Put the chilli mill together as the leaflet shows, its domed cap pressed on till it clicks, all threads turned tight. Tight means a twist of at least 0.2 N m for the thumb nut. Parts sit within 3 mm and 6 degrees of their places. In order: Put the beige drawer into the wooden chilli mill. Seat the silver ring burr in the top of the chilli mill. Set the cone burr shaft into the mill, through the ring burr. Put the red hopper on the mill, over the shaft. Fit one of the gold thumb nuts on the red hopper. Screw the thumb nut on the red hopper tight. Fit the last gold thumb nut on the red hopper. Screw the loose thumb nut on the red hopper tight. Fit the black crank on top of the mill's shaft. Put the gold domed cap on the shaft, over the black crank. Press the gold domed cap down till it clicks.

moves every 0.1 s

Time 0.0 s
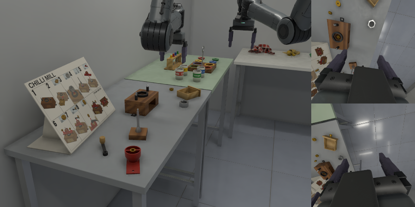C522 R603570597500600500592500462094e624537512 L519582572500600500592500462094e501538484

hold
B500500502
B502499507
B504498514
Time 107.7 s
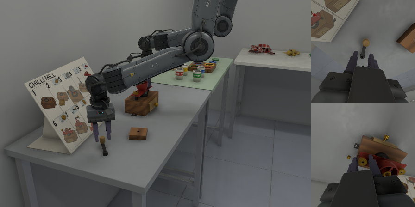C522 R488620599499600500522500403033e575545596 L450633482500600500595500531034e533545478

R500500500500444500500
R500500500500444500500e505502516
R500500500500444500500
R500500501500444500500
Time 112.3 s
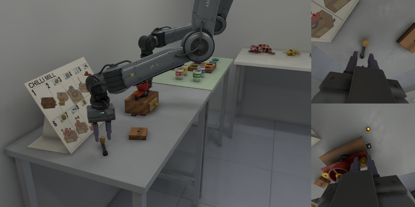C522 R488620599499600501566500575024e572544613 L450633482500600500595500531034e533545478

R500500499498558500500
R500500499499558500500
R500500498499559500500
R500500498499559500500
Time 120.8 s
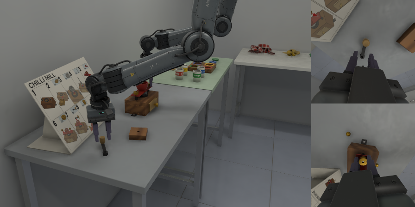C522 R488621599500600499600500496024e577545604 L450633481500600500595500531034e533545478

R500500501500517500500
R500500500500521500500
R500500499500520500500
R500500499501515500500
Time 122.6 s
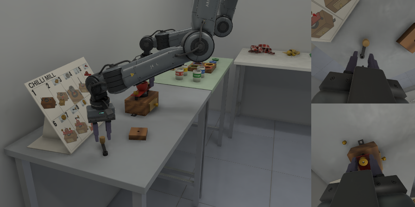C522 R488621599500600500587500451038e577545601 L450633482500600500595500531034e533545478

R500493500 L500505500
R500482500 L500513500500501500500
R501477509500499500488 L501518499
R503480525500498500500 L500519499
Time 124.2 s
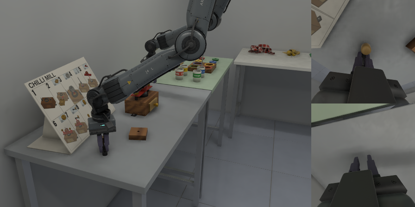C522 R494635657500600500592500462026e567541622 L450645482500600500595500530011e527544477

hold
R500500500
hold
L501493501
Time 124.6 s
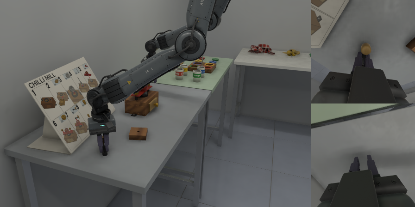C522 R494635657500600500593500462026e568540622 L450645482500600500595500530011e527544477

L502481504500501500500
L505474517500504500500
L511472535500507500500
L516473549500509500500
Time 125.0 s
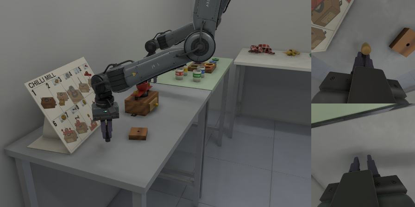C522 R494635657500600500593500462026e567540622 L454633492500600500597500523011e534546479

L517474554500509500500
L517475554500510500500
L517476554500510500500
L517476555501510499500
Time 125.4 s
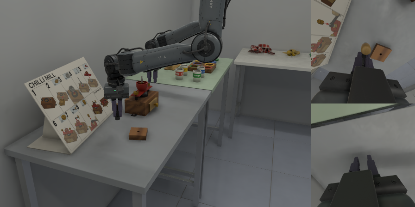C522 R494635657500600501593500462026e567540622 L462622516499600500600501508011e542547484

L517476554501510499500
L516475554500510500500
L517475554500510500500
L517475554500510500500
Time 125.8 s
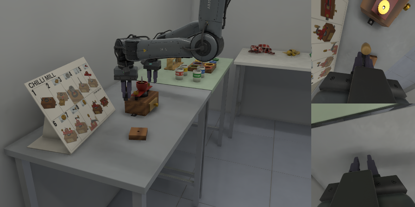C522 R494635657500600501593500462026e567540622 L469611540499600500600501493011e543547490

L517476554500510500500
L517476554500510500500
L517476554501510499500
L517476554501510499500
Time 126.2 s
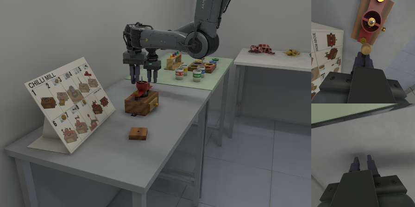C522 R494635657500600501593500462026e568541622 L477601564500600500597500477011e540547499

L517475554500510500500
L517481553500510500500
L517492552500510500500
L513505540500507500500
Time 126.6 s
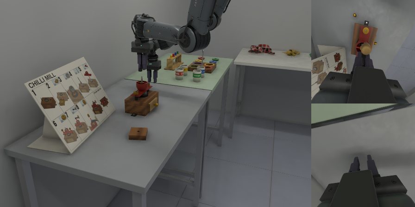C522 R494635657500600501593500462026e568541622 L484595587499600500593501463011e534544512

L506516521501504500500
L502517506
L500509500
hold
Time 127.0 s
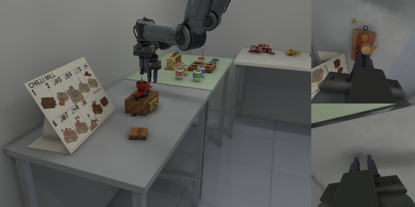C522 R494635657500600501593500462026e568541622 L485600590499600500592501461011e530543513

hold
L500500499
hold
L500501500
L499503501500500499500
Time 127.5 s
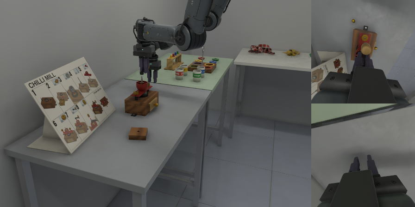C522 R494635657500600501593500462026e568541622 L485600590499600500592501461011e531543513

L499504501
L500504500
L500505499
L500506500
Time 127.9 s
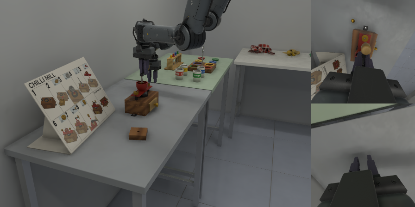C522 R494635657500600501593500462026e568541622 L485602590500600500592500461011e530543513

L500505501
L500504500
L500505500
L500505500
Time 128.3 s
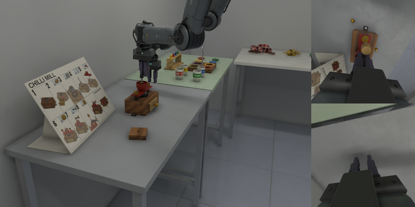C522 R494635657500600501593500462026e568541622 L485605590500600500592500461011e529543513

L500505500
L500505500
L500505500
L500505500
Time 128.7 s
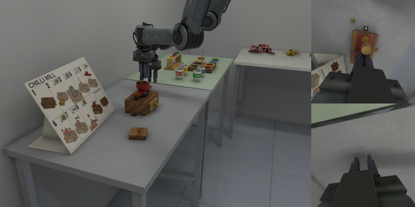C522 R494635657500600501593500462026e568541622 L485607590500600501592500461011e528543513

L500505500
L500504500
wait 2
L500500500500500500514
hold
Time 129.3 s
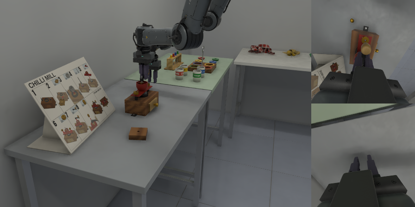C522 R494635657500600501593500462026e568540622 L485608590500600500592500461011e528543513

hold
hold
hold
hold
R499500497500500500506 L500498500
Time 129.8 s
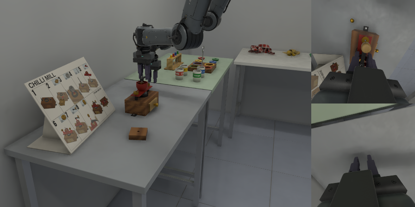C522 R494635657500600501593500462026e568541622 L485608590500600500592500461025e528543513

R494500485 L500485499
R488500470 L499472496
R481500454 L495471476
R477500445 L491479455
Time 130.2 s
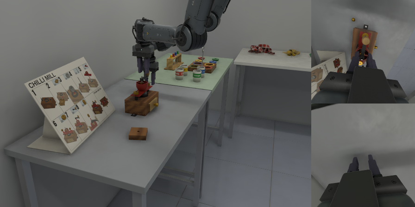C522 R489635645500600501593500462032e566541617 L484599586500600501592500461025e533544512

R475501439 L489494440
R476500443 L488505436
R482500456 L487510435
R488500470e490496492 L487511435
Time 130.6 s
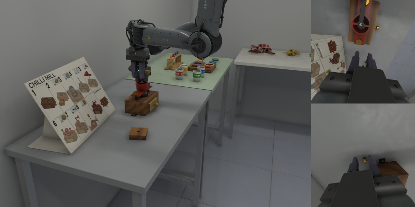C522 R479635621500600501593500462032e559539608 L478599559500600501592500461025e544547500

R494500486e495498498 L488511436
Re499499500 L488510436
L488509437
R501500500 L488509441
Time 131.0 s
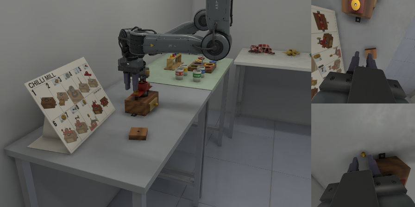C522 R477635618500600501592500462032e557539608 L473603530500600501592500461025e552547495

L491508454
L494505468
L497502484
hold
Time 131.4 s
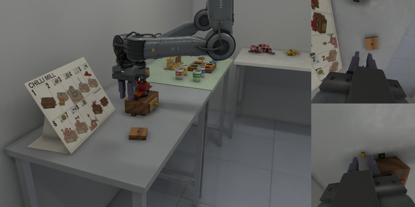C522 R478635617500600500593500462032e558539608 L470605515500600501592500461025e554547495

hold
hold
R500511500
R500522500
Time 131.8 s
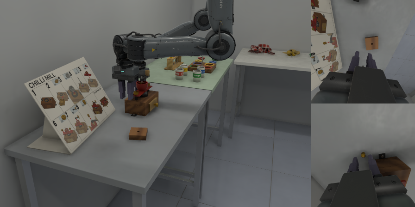C522 R478637618500600501593500462032e556538608 L470605515500600500592500461025e554547494

R499523500
R499519500
R500511500
hold
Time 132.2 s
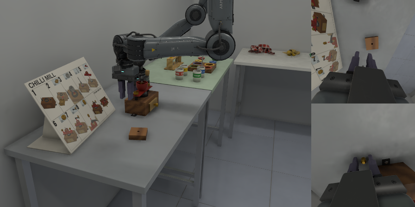C522 R477645618500600501593500462032e547532609 L470605516500600500592500461025e554547494

hold
R500500500500500500468
hold
hold
hold
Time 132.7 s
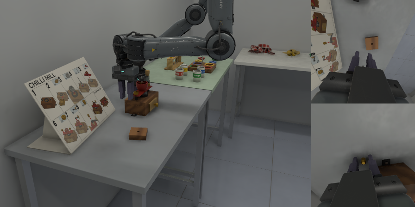C522 R478645618500600501593500462027e547532609 L470605516500600500592500461025e554547494

hold
hold
hold
hold
R500486500
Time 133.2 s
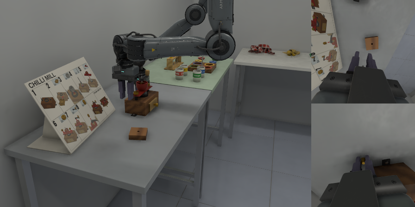C522 R478645618500600501593500462015e547532609 L470605516500600500592500461025e554547494

R499472500
R502459500
R500447500
R500440500
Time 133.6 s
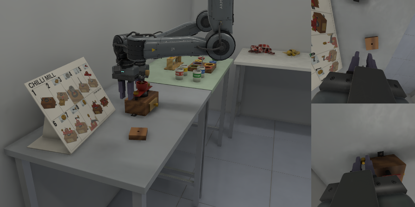C522 R477628618500600500593501462015e562541606 L470605516500600500592500461025e554547494

R501438500
R501439494
R502442485
R505455468
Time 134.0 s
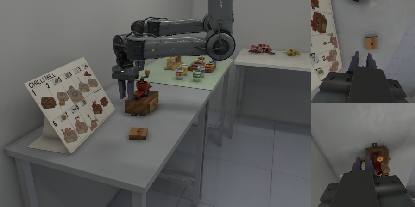C522 R478604616499600501593501462015e568543606 L470605516500600500592500461025e554547494

R507471452
R508487443
R507498442
R506506455
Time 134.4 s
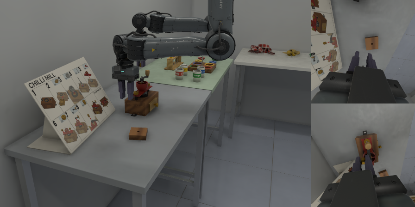C522 R481593595500600501593500462015e571544603 L470605515500600500592500461025e554547494

R504510472
R502508488
R500503496
hold
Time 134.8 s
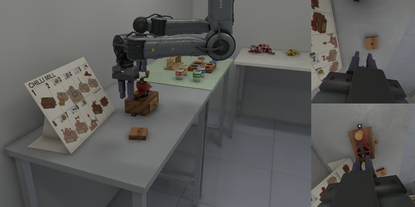C522 R482597584500600501593500462015e571544600 L470605516500600500592500461025e554547494

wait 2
R500501500
R500502500
R500503500
R500504500
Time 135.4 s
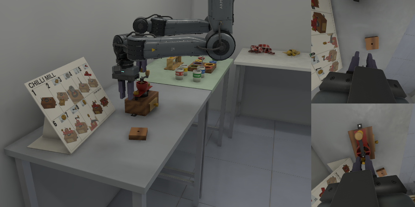C522 R482597584500600501593500462015e571544600 L470605516500600500592500461025e554547494

R500504500
R500505500
R500505500
R500505500
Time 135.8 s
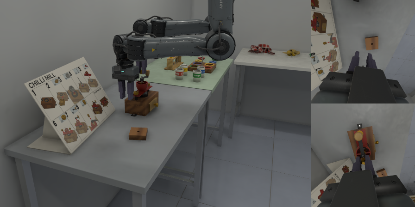C522 R482599584500600501593500462015e571544600 L470605516500600500592500461025e554547494

R500505500
R500505500
R500505500
R500505500
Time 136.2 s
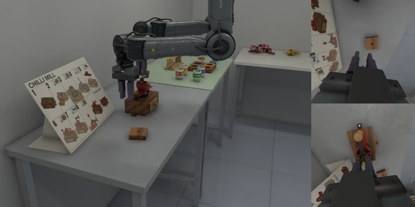C522 R482601584500600501593500462015e571544599 L470605516500600500592500461025e554547494

R500505500
R500504500
R500504500
R500505500
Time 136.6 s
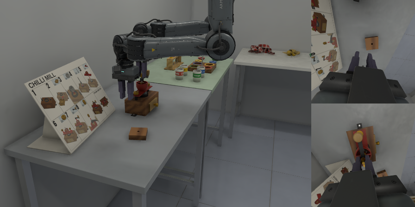C522 R482604584500600501593500462015e571544599 L470605516500600500592500461025e554547494

hold
R500501500
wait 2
R500501500
R500503500
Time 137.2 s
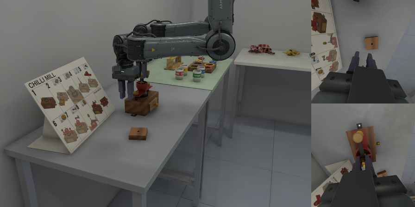C522 R482605584500600500593500462015e571544599 L470605516500600500592500461025e554547494

R500504500
R501505500
R501506501
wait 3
R501503501
R501501501
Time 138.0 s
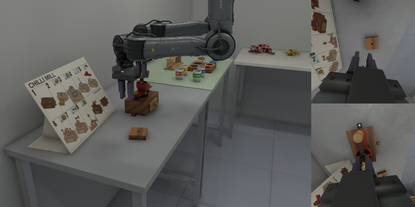C522 R482605584500600500593500462015e571544599 L470605515500600500592500461025e554547494

R501500500
L500500500
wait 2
R500500500500500500510
R500500500500500500509
hold
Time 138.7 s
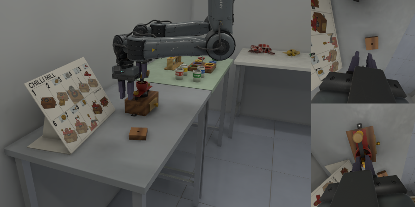C522 R482605584500600501593500462015e571544599 L470605516500600500592500461025e554547494

hold
hold
hold
R500497500
R500492500
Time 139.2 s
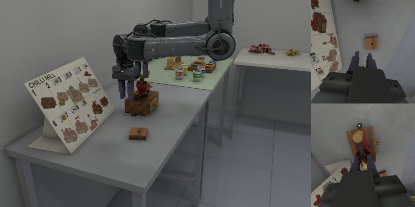C522 R482604584500600501593500462024e571544599 L470605515500600500592500461025e554547494

R500488500
R500488500
R500491500
hold
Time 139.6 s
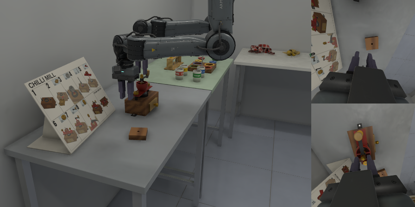C522 R482600584500600501593500462024e571544600 L470605515500600500592500461025e554547494

hold
R500500500499500500476
hold
R500500499500500500500
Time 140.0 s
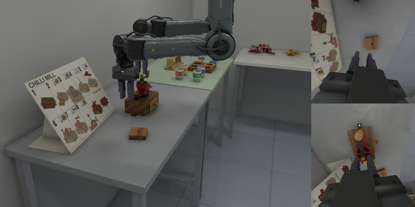C522 R482599584500600500593500462024e571544599 L470605515500600500592500461025e554547494

hold
hold
hold
hold
